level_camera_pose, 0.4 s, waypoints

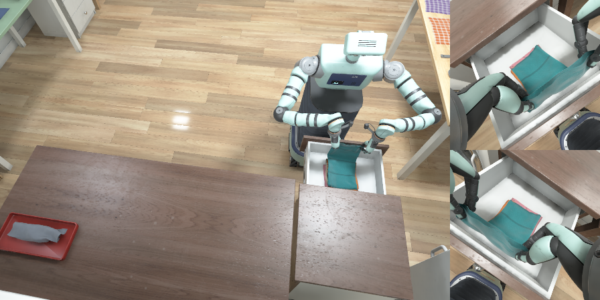R 554 1463 924, 33 85 41, -14 48 -87, 0, tips 12 31 105, 14 42 105, 5 40 106. L 686 1468 901, -17 85 50, 16 -47 87, 0, tips 12 -32 105, 16 -43 105, 3 -40 105. Base. Camera 2284, -4 85 52, 100 4 0
R638866481533585541486548413000t500500500i500500500m500500500 L671867475483585550516453587000t500500500i500500500m500500500 B500500500

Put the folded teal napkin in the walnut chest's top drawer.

R634881455534583544486551415000t502518493i502489495m499493496 L667884449483583553515449585000t502484493i500511495m501504498
